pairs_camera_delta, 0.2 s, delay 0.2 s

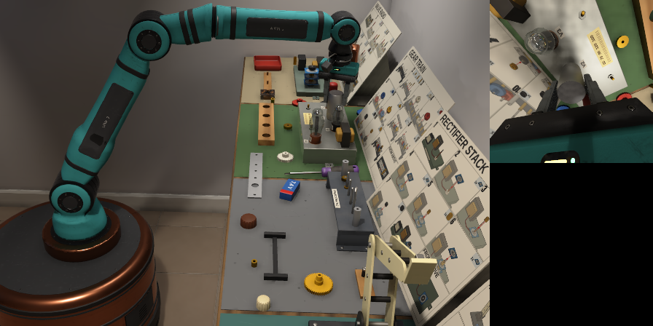R 279 -196 1644, -1 86 51, -93 -20 31, 48. Camera 1626, 1 -86 -51

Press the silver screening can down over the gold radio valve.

position x=+0 y=+4 z=+1 grip=-10
